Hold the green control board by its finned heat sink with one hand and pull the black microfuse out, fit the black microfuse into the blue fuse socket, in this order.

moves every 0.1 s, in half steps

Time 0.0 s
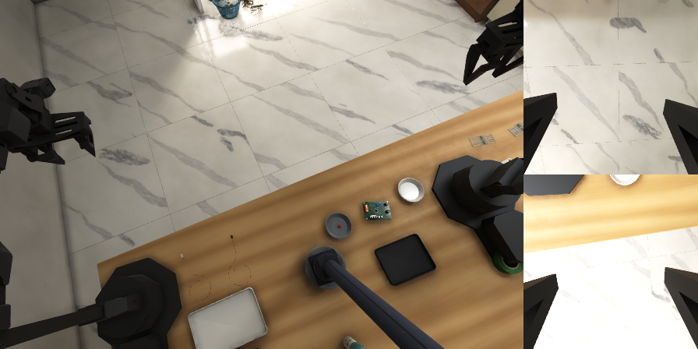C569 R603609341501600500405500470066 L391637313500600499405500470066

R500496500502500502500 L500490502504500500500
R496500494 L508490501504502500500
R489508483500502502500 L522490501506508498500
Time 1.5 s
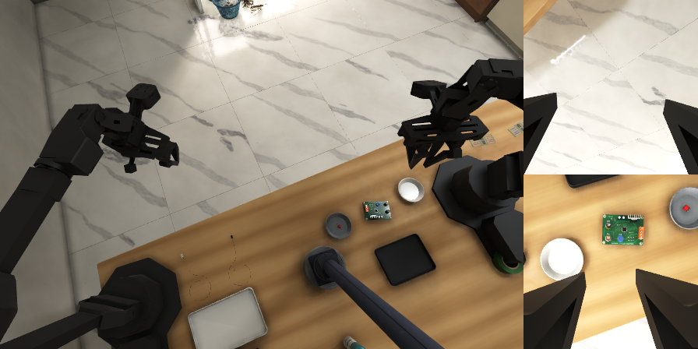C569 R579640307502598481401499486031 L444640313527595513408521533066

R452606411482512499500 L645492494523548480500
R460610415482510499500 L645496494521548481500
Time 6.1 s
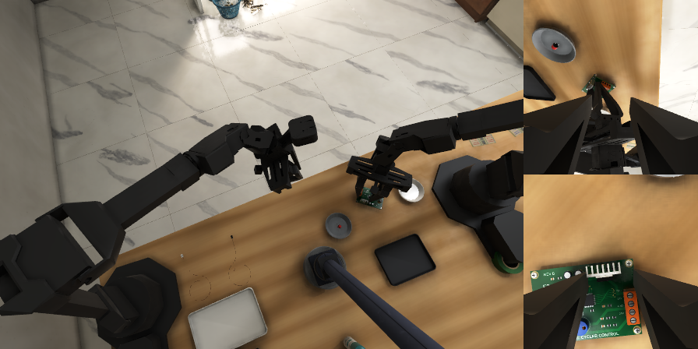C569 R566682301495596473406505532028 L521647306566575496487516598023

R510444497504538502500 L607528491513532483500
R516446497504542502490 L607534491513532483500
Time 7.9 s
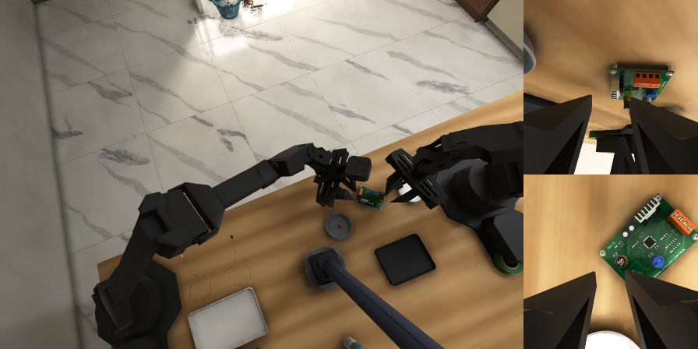C569 R579674300485598487444503583018 L557672301573564476532500595023

R486538503512498503500 L548510495501492486500
R488536501510496505500 L546510495
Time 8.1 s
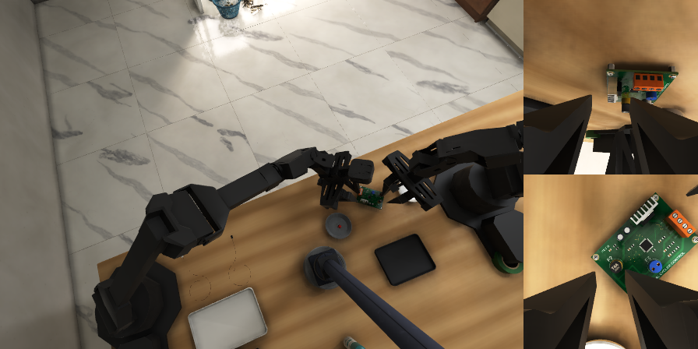C569 R578677300485598490444500583018 L561674301575562477530499595023

R492528501508498505500 L538504497501494488500
R498518500506498502500 L528494500
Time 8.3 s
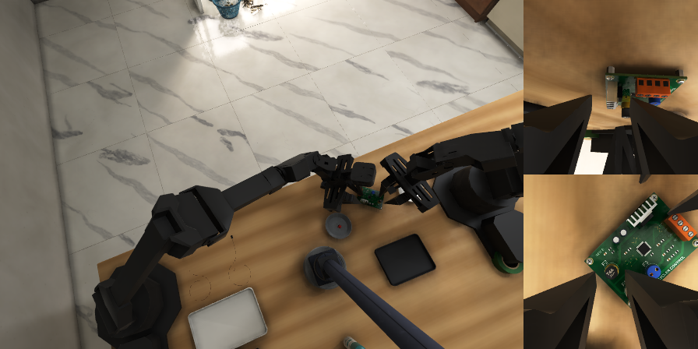C569 R577679300483598492443497582018 L563676300576561478529499596023

hold
hold
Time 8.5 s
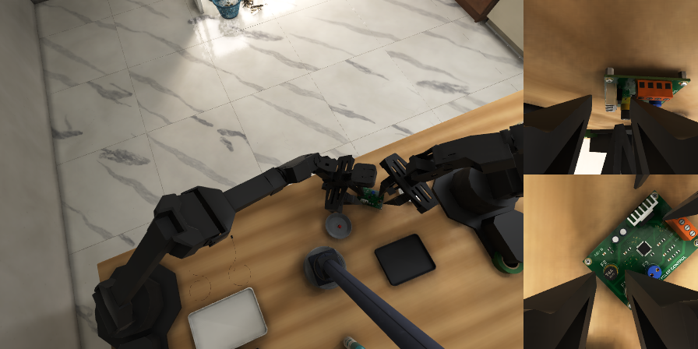C569 R577680300483598493443496582018 L564677300577560478529499596023

R500504500
L510480503
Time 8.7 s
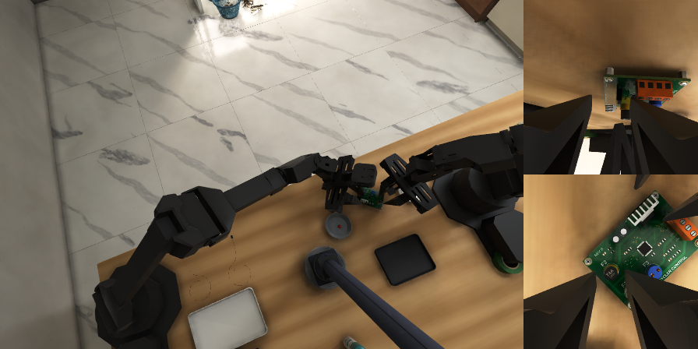C569 R577680300483598493443496582018 L564677300577560478528499596023

R498508500 L510482503502498496500
R498512498500498502500 L512484503502498496490
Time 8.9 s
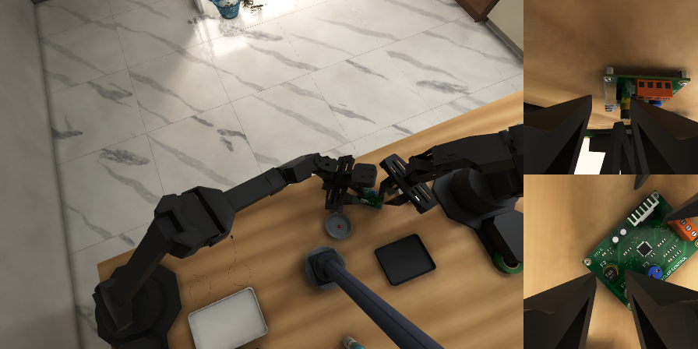C569 R577680300483598493443496582018 L564677300577560478528499596023

R498512498 L512486503
R498510496 L512486503
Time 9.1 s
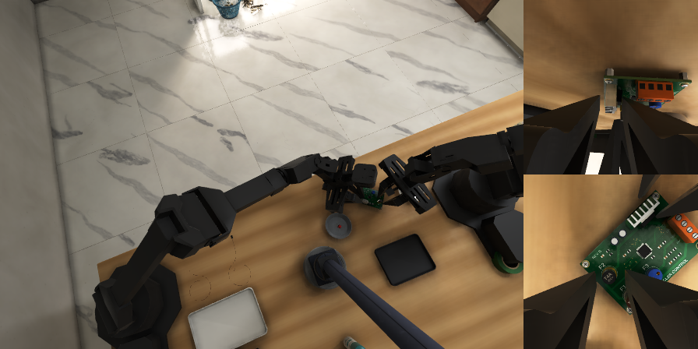C569 R577681300483598493443496582018 L564677300577560478528499596014

R500506498500498500500
R500504498
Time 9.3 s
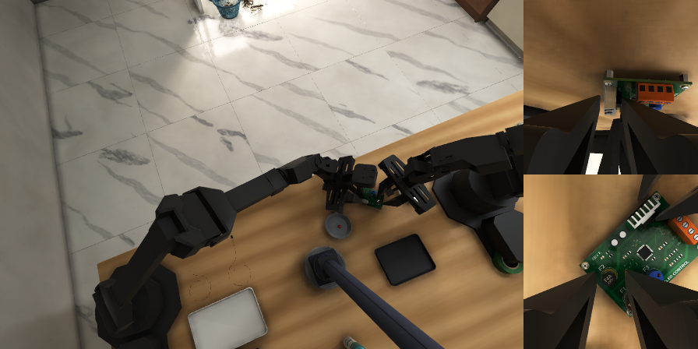C569 R577681300483598493442496582018 L564677300577560478528499596013

hold
L510480503502498496487
R500502498
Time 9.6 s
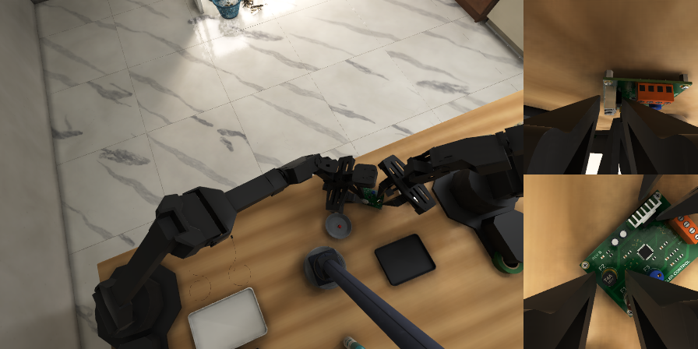C569 R577682300483598493442496581018 L564677300577560478528499596013

hold
hold
